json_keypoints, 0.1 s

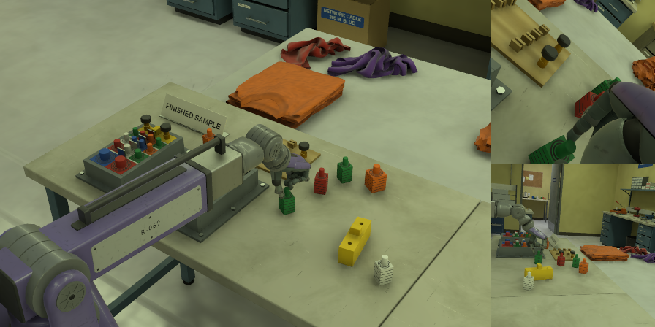R 682 213 71, 0 0 -100, 92 39 0, 8, tips 15 28 122, 16 66 123, 6 36 87, -9 31 78, -18 32 70. Base. Camera -58 -935 1115, 39 72 -58, 87 -50 -3
{"arm": {"points": [682.0, 213.2, 191.5, 668.8, 207.3, 71.5, 694.5, 218.2, 71.4], "thumb": [15.2, 28.3, 121.7], "index": [15.5, 66.5, 122.7], "middle": [6.1, 36.0, 86.6], "ring": [-9.1, 31.4, 78.4], "little": [-18.4, 32.3, 70.1]}, "base": [0.0, 0.0, 0.000]}

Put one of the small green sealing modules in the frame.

{"arm": {"points": [682.0, 213.3, 191.5, 670.3, 208.0, 71.6, 693.0, 217.6, 71.4], "thumb": [15.2, 31.8, 121.7], "index": [15.5, 65.0, 122.7], "middle": [5.8, 36.7, 86.8], "ring": [-9.2, 31.0, 77.2], "little": [-18.1, 32.5, 70.8]}}
